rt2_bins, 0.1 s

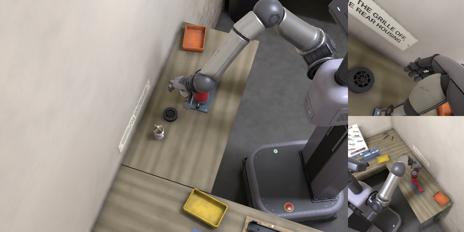R 555 -139 120, 1 1 -100, 67 -74 0, 71, tips 13 -2 105, 18 81 106, 3 81 106, -11 81 102. Camera 627 664 1480, -3 -47 -88, -99 11 -3

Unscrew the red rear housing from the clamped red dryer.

0 118 123 141 128 128 116 31 128 128 128 128 128 128 128 128 128 128 128 128
